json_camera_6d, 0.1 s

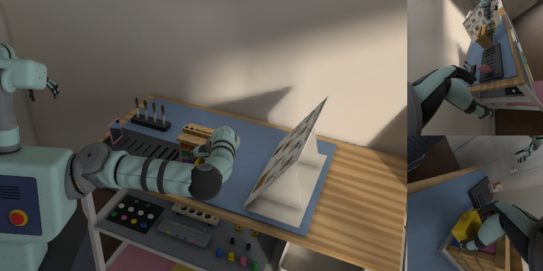R 1 98 1483, 15 55 82, -91 -24 33, 53, tips 12 5 105, 17 70 105, 3 71 105. L -584 -142 1540, 7 81 59, -98 16 -11, 69, tips 12 1 105, 18 -80 105, 3 -80 105. Base. Camera 1799, 2 -82 -58
{"right": {"position": [0.001, 0.098, 1.483], "rotation": [-0.381, 0.800, -0.463, -0.912, -0.243, 0.331], "gripper": 0.053, "thumb": [0.012, 0.005, 0.105], "index": [0.017, 0.070, 0.105], "middle": [0.003, 0.071, 0.105]}, "left": {"position": [-0.584, -0.142, 1.540], "rotation": [0.182, 0.568, -0.803, -0.981, 0.163, -0.107], "gripper": 0.069, "thumb": [0.012, 0.001, 0.105], "index": [0.018, -0.080, 0.105], "middle": [0.003, -0.080, 0.105]}, "base": [0.000, 0.000, 0.000]}

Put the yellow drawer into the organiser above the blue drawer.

{"right": {"position": [0.002, 0.097, 1.484], "rotation": [-0.382, 0.802, -0.460, -0.911, -0.243, 0.332], "gripper": 0.038, "thumb": [0.014, 0.022, 0.104], "index": [0.017, 0.059, 0.104], "middle": [0.003, 0.066, 0.104]}, "left": {"position": [-0.584, -0.142, 1.540], "rotation": [0.182, 0.568, -0.803, -0.981, 0.164, -0.106], "gripper": 0.069, "thumb": [0.012, 0.001, 0.105], "index": [0.018, -0.080, 0.105], "middle": [0.004, -0.080, 0.105]}, "base": [0.000, 0.000, 0.000]}
